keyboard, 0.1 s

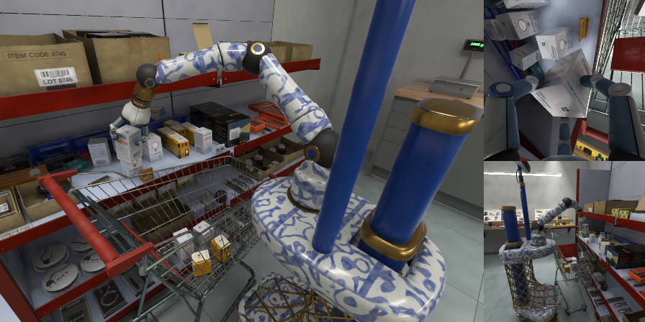R -381 389 812, -46 87 17, 13 26 -96, 66, tips 0 -43 146, 31 18 145, -37 22 146. Base. Camera 1413, 2 50 86, 100 -5 0

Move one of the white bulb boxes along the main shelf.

> a18 f13 s1 q1 j1 x15
